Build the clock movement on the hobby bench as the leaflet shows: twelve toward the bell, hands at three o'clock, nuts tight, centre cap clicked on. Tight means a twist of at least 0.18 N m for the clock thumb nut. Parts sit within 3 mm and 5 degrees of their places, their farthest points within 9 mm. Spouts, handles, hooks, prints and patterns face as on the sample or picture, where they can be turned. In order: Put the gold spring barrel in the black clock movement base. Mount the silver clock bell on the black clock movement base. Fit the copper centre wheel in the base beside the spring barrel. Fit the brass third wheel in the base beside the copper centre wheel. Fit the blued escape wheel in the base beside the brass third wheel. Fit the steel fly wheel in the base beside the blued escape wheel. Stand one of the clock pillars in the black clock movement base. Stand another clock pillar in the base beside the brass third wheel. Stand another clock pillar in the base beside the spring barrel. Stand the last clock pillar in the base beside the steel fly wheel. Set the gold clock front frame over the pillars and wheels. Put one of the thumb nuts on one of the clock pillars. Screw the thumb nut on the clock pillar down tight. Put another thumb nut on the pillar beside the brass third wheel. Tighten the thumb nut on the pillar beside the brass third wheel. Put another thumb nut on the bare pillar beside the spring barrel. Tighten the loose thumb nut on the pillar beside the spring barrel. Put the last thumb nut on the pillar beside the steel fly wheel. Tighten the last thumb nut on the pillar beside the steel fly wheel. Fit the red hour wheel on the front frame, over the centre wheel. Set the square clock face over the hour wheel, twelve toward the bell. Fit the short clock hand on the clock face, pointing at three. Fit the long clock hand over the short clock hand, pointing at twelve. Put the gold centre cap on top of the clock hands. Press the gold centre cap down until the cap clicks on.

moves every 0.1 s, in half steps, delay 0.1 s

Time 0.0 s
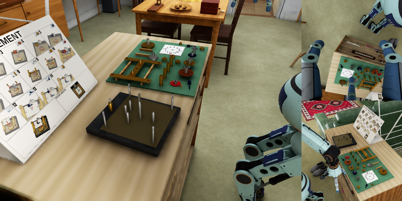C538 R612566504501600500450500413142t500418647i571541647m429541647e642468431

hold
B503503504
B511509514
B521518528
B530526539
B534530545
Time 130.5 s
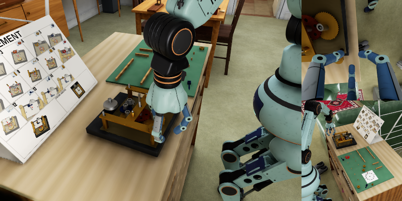C538 R511603350501600502555501417041t500470647i524514646m476514646e568491390

R481500468
R465500472t500502500
R459502489
R462502503t500496501
R473500518t500494501
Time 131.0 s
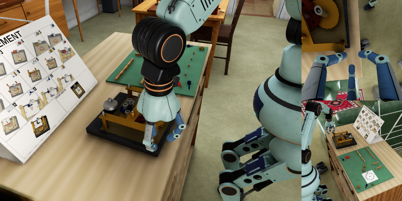C538 R504603345501600502555501416037t500476646i524514646m476514646e564496387

R488500528t500495501
R505500531
R522502532t500495501
R535502528
R538500517
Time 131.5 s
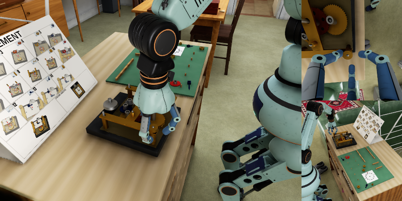C538 R505603353501600502555501417043t500467648i524514646m476514646e566493391

R524500513t500504499
R504500516t500504499
R481500512
R467500503
R470500498
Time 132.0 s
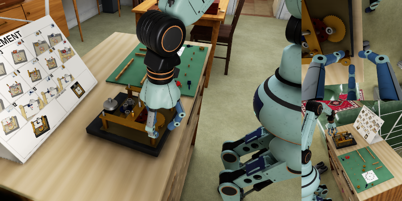C538 R505603355501600502555501417040t500471646i524514646m476514646e565493392

R482500498
hold
hold
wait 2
R500502500t500511500i490494500m509494500
R500504500
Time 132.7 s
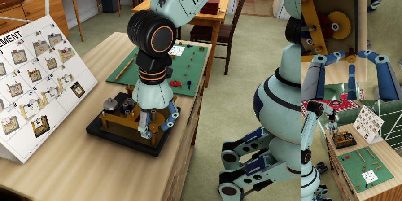C538 R502603355501600502555501417040t500472646i524514646m476514646e564494392

Rt500511500i491495500m509494500
Rt500507497i491495496m509495496
R500502500t500516492i480488487m520488488
Rt500524485i470482476m530483477
Rt500525485i470482476m530482477
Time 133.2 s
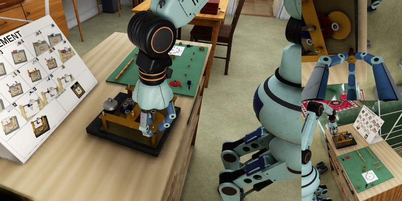C538 R502604355501600502555501417020t500482646i515509646m484509646e564494392

R500500500500508500500i470482476m530482476
R500500500500542500500
R500498500500580500500t500524485m529481477
R500498500499594499500
R500498500499594499500
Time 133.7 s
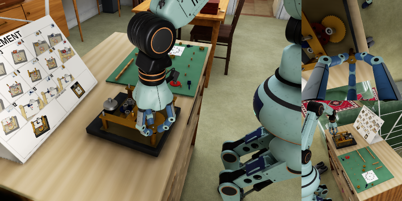C538 R502604355501600502527501404018t500483645i514509645m486510645e564494392

R500498500500590500500
R500498500501586499500m527479477
R501498501499582499500
R501498501499576499500
R501498501500572500500
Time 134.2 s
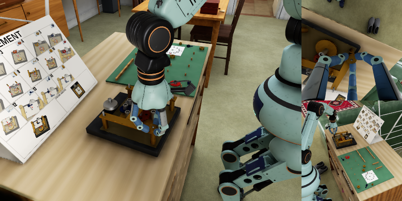C538 R502604355502600500447501415018t500483645i515508645m487511645e564494393

R501498501500568500500m526478478
R500498500500564500500
R500498500500560500500i469483476m525477478
R501498499500554500500
R503498500499548499500
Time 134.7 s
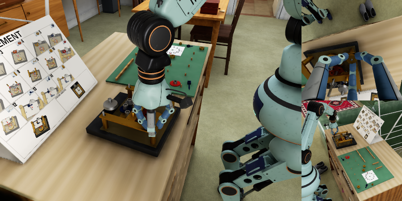C538 R502604355501600499406501467018t500483645i515508645m488511645e564494393

R503498500499530499500
Rt500525485m524476478
R501498499500502500500
Ri468484476m523475478
hold
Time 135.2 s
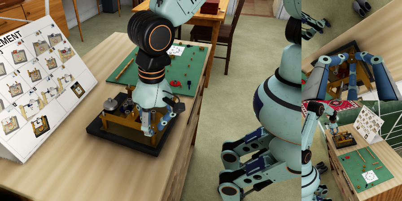C538 R502604355502600498401501484018t500483645i515507645m488511645e564494393

R501498499500504500500
R501498499500528500500
R501498499500552500500
R501498499500556500500t501525485i468485476m523474478
R501498499500546500500
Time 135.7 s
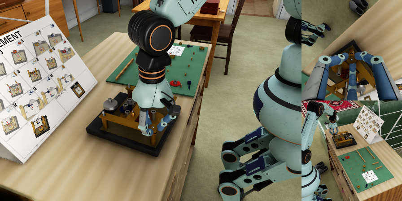C538 R502604355501600498400501509018t500483645i515507645m488511645e564493393

R501498499500526500500
R501498499500510500500
Rt501525485m522472478
hold
Rt501520489i475489484m520479483
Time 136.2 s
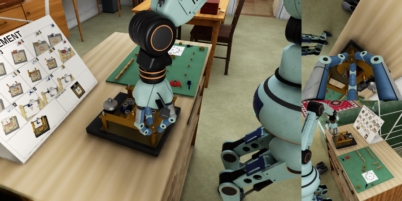C538 R502604355500600498403501525018t500483645i516507645m488511645e564493393

Rt500507497i490496496m507492496
Rt500499500i501500500m499501500
Rt500497500i502501500m497501500
Rt500496500i503502500m496501500
hold
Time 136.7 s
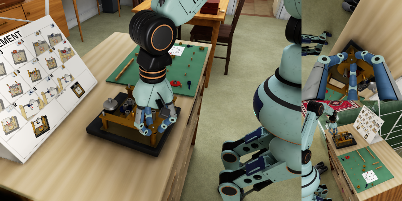C538 R502604355500600498403501526025t500479646i518508646m485513645e564493393

Rt500499500i502501500
hold
R500498500
R500484500
R500468506
R503460530500502500500t500499500i501502500m498500500
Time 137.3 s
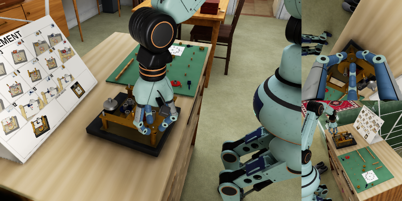C538 R502600356500600498403501526028t500478646i520509646m483513645e566492394

R507462560500504500500t500498501m496500501
R510478592500506500500i501503501
R511496613500508500500t500498501m497500501
R512508626501508499500
R514512628501510499500t500499500
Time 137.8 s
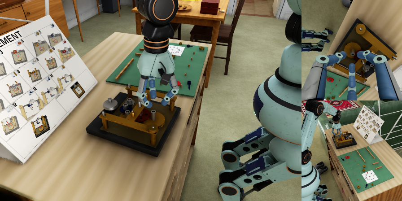C538 R505596377500600497405501531033t500476647i521512647m480513646e571485404

R514514630501510499500m499500500
R514516630503512500500
R514516628503512500500
R514514628503512500500
R514516630503512500500
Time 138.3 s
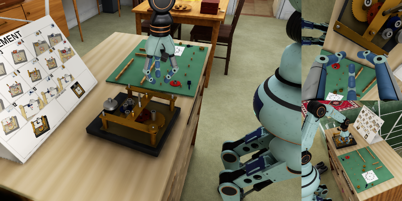C538 R509600416500600498409501541034t500475647i521512647m479513646e575482420

R514516630503512500500
R515516629503512500500
R512516629503512500500
R512516629503512500500
R514516630503510500500
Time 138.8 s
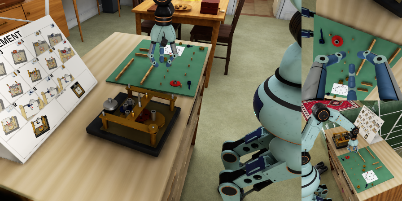C538 R513604451500600498414501551034t500475647i521512647m479513646e575484433

R514516630503510500500
R512516629503510500500
R511518613503508500500
R510518595
R507518562503502500500
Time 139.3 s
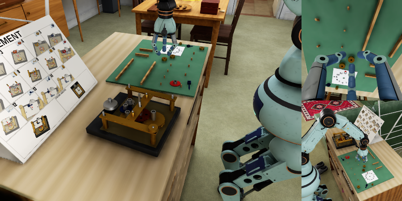C538 R516609483500600499418501557034t500475647i521512647m479513646e572490447

R502518531503502500500
R498514513
R500506506
hold
hold
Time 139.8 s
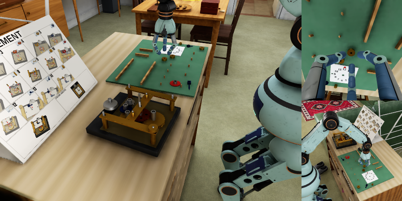C538 R517612488500600500419500558034t500475647i521512647m479513646e571492450

R500500500
hold
R500502500
R500512500
R500522500499502499500
R500532500
R500536500500502500500
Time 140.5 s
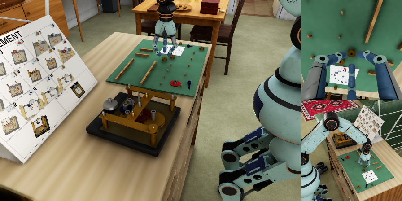C538 R517615488501600499419501559034t500475647i521512647m479513646e569495451

R501530499
R500520500
hold
hold
hold
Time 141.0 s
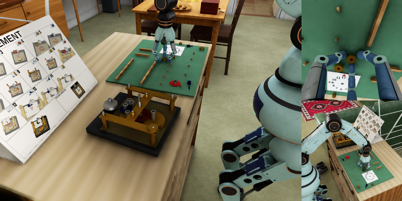C538 R517621488500600500420500559034t500475647i521512647m479513646e567497452

Rt500505500i495497500m504498500
hold
Rt500505500i495497500m504498500
Rt500504500m504497500
Rt500504499i495497498m503498499
Rt500506497i491495496m507496497
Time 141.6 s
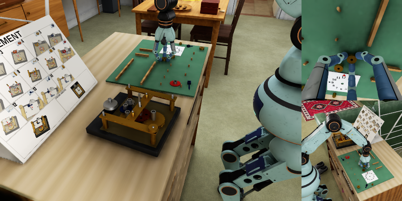C538 R517620488500600500420500559024t500480647i517510647m483510647e567497452

Rt500509496i488493494m510494495
Rt500508496m510494495
R500494500
R500482500i490495495
R496468490500492500500m510494495
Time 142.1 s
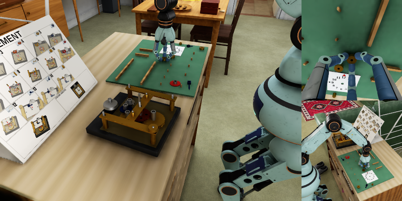C538 R517620488500600500419501559020t500482646i515508646m484510646e568496452

R489458471500480500500
R476456443500462500500
R463464414500442500500
R455474397500426500500
R453480393500416500500
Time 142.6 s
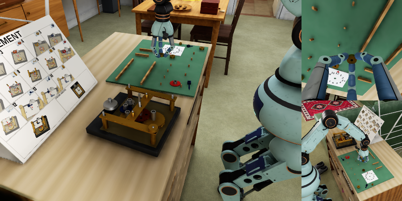C538 R511610473500600500404500528020t500482646i515509646m484510646e569490441

R456482398500412500500
R459482404500410500500
R461484407497412500500
R463484411497412500500
R464486416500412500500
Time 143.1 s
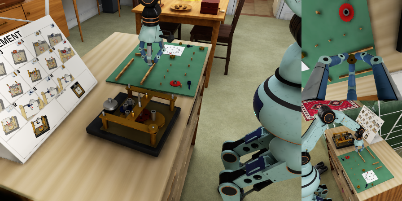C538 R499605446501600500415501448020t500482646i515509646m484510646e566490430

R464486418500410500500
R464486418499410501500
R464486418499412501500
R465486417499412501500
R465486417500412500500
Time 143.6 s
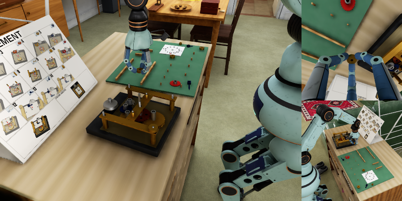C538 R490601424500600501482501402020t500482646i515509646m484510646e562492421

R464486416500410500500
R463486414499412501500
R460484408499410501500
R460484403499410501500
R457484397499412501500
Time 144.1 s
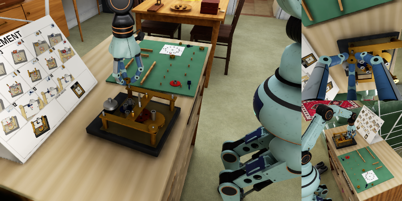C538 R479597400500600501561500421020t500482646i515509646m484510646e556498410

R455482394499414501500
R457488400500426500500
R464500416500444500500
R475510439499462501500
R485518467499478501500
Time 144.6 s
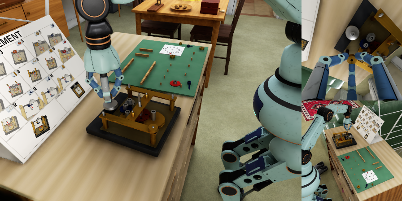C538 R468595374501600501597500476020t500482646i515509646m484510646e548511398

R492518486499490501500
R497514494499496501500
hold
R500500500
R499500501500500500500
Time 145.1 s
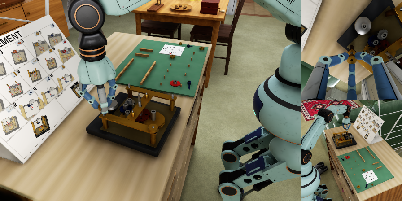C538 R467598371500600500599500484020t500482646i515509646m484510646e547513397

hold
R500500500
R500502500
R499510501500500497500t500506497i489496494m511494494
R499514501
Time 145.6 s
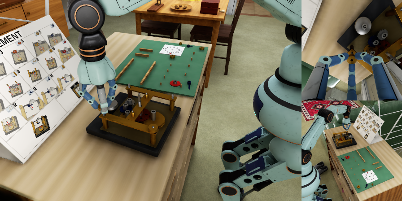C538 R467599371501600500599499484020t500482646i515509646m484510646e546514397

R499514501
R500510500
R500510500
R500512500
R500512500
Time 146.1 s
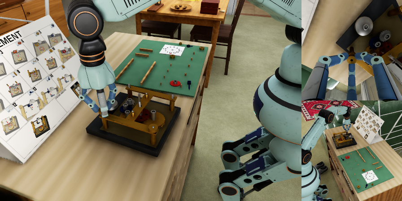C538 R467602371501600500599499484020t500482646i515509646m484509646e546516397

R500508500501522499500
R500504500501560499500
R500502500500588500500
R501500501500598500500
R501500501499598499500
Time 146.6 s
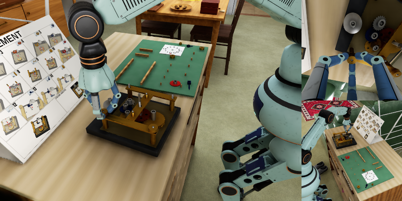C538 R467603371501600500580499441020t500482646i515508646m485510646e545517397

R500500500499598499500
R500500500500598500500
R501500499500598500500
R501500499499596499500
R500500500499598499500
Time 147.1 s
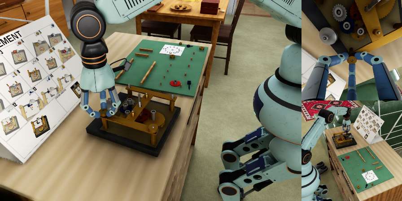C538 R467603371500600498493498400020t500482645i515508646m484510646e546515397

R500500500500598497500t500506498i489497496m510493495
R501500499501598499500
R501500499500598500500
R501500499500598500500
R500502500499596499500
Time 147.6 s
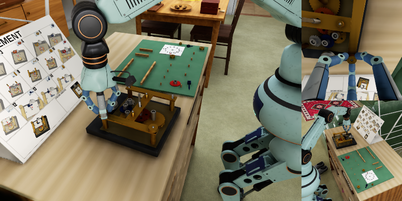C538 R467603371499600499417499445020t500482646i515509646m484510646e546514397

R500502500499598499500
R500500500500576500500
R500500500500538500500
hold
hold
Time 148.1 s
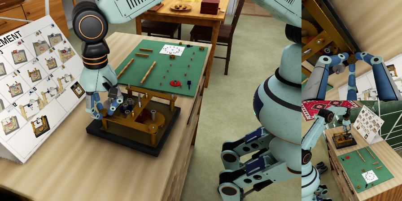C538 R467603371499600499400499495020t500482646i515509646m484510646e547514397

Rt500504498i491497496m507494496
Rt500501500i497499499m503498499
Rt500499500i501501500m499501500
Rt500497500i503502500m497502500
R500502500t500495500i504503500m496502500
Rt500491500i508505500m492504500
Rt500493500m495502500
Ri504502500
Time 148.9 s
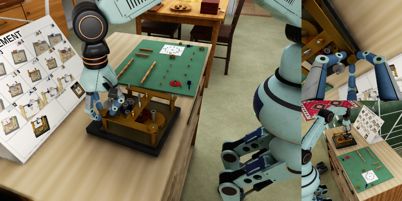C538 R467603371499600499400499495037t500473646i523513647m477514646e546514397

R497500500
R484498498m499500501
R472498496
R476500484500490500500
R487502469500480500500t500501500
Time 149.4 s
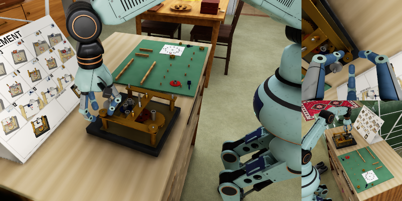C538 R463603369499600499400499492043t500468647i524514647m476514647e544519396

R485500467501476501500t500505500
R478500477501476501500t500506499
R476502492500476500500
R476500506499476501500t500503499
R478500521499474501500
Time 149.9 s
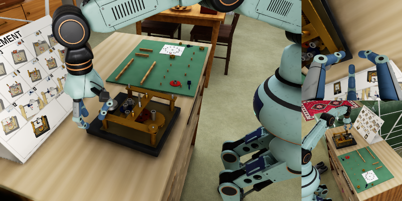C538 R458603364499600499405499470038t500475646i524514647m476514647e540529392

R485502531500474500500t500499500
R498502532500476500500t500497501
R509502530500476500500t500495502
R521500516500476500500t500494502
R528500504500476500500t500495501
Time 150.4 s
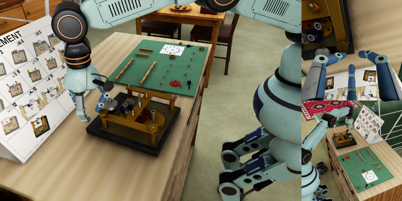C538 R458603371499600499414499449039t500474646i524514647m476514647e541526396

R531500489500474500500
R533500477500476500500
R529500464500476500500
R522498460500476500500t500502500
R509500463500476500500t500505499
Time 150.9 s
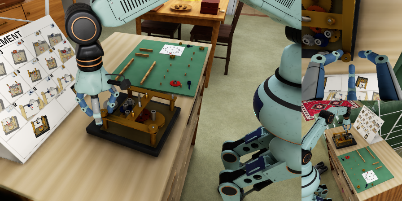C538 R466603366500600499428499430043t500467648i524514647m476514647e545518394

R498500469500476500500t500506499
R484500480500476500500t500505499
R475500491500476500500
R470500503500476500500
R471502516500476500500
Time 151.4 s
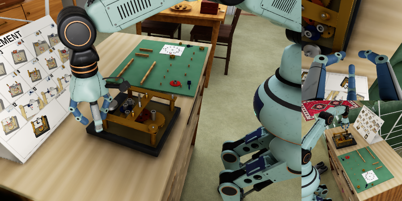C538 R462603361500600499446499416038t500476646i524514647m476514647e542526391

R480504525499476501500
R491504531499476501500t500496501
R506500527500476500500t500494501
R519500520500476500500
R531500509500476500500t500496501
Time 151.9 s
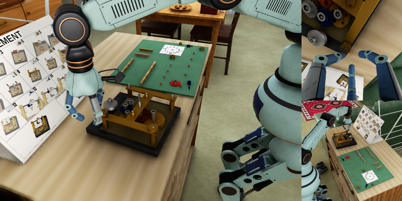C538 R460603367500600498464498407039t500474646i524514647m476514647e541527393

R540500501500476500500
R546500490500476500500t500498501
R540500481500478500500t500502500
R529500475500478500500t500504499
R515500472500476500500t500505499
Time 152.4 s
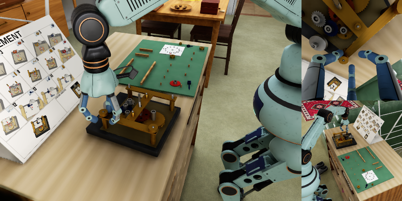C538 R470603365500600498486498401043t500468648i524514647m476514647e547515395

R501500475500476500500t500505499
R485500476500476500500t500507498
R472500479500474500500t500510497
R459500486499472501500t500515496
R451500497497472503500t500519495
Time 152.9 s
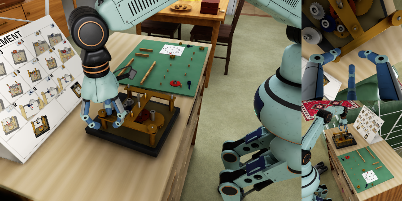C538 R470603361503600500506500400048t500460649i524514647m476514647e546518392

R456500509497470506500t500520495
R471500516498468504500t500518495
R490498521498470504500t500514496
R499498531498474504500
R505496537500478503500t500504498
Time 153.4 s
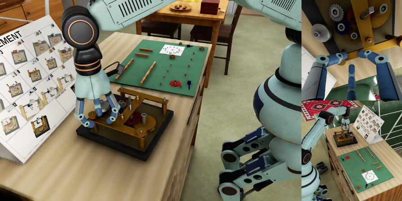C538 R465604366501600499531499405033t500482644i524514647m476514647e544520394

R509498530500484500500t500499500
R508500517500490500500t500492503
R503500509t500490503
R500500503
hold
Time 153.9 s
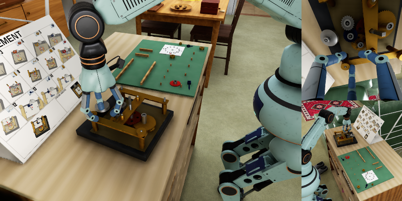C538 R467603371501600499539499408039t500475646i524514647m475515647e545516397

Rm501498499
R500498500
R500486500m501497499
R499470501
R499464501
R500466500m500499500
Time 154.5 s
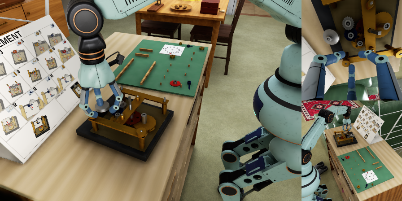C538 R466598371501600499539499408039t500473646i524514647m476513646e546515397

R501480499m500501500
hold
hold
R486500497
R473500492
